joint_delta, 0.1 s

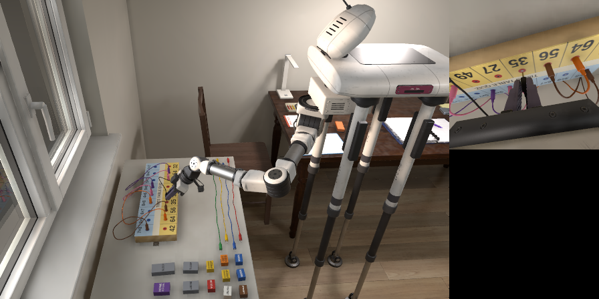R joints -61 79 102 102 -45 -54 -54, 863 74 839, 63 -1 -78, 2 100 0, 11. Torso joints 674. Base. Camera 735 1275 1907, -8 -82 -56, -100 8 2

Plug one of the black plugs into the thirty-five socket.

R499492504498513504497489
